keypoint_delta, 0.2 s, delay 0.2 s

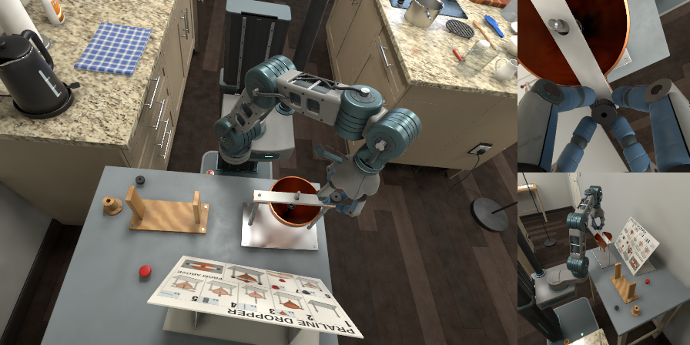R 286 598 303, 0 100 0, 95 0 32, 32, tips 0 -26 158, 26 0 157, 0 25 158, -26 0 157. Base. Camera 846, 12 85 51, 99 -14 0

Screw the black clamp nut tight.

R500500500534500462466500538t500501500i500500500m500499500r500500500 B500500500
